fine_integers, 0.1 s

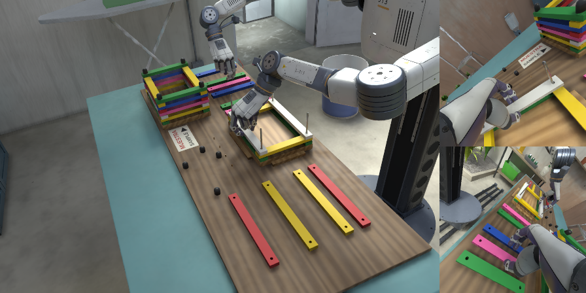R 425 -479 65, 0 0 -100, 10 100 0, 29, tips 15 25 124, 23 69 125, 6 69 125, -10 41 66, -21 39 60. L 557 -121 71, 0 -2 -100, -99 10 0, 21, tips 14 -28 124, 24 -64 125, 6 -64 125, -10 -42 56, -22 -42 51. Base. Camera 999 694 756, -31 -72 -63, -88 46 -10
42506,-47891,6512,1516,31362,-26,2939,1513,2469,12449,2341,6927,12498,593,6888,12520,-989,4055,6632,-2146,3916,5975,55703,-12117,7095,20952,-23220,136,2080,1415,-2811,12437,2350,-6389,12510,610,-6394,12497,-1010,-4218,5621,-2199,-4166,5141,0,0,0

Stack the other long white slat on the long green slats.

42509,-47888,6489,1517,31365,-24,2957,1526,2451,12451,2340,6934,12496,591,6906,12527,-990,4057,6647,-2126,3918,5978,55701,-12114,7052,20963,-23213,140,2835,1415,-2311,12437,2350,-6888,12510,610,-6894,12497,-1021,-4090,5607,-2170,-4024,5137,4,18,-3
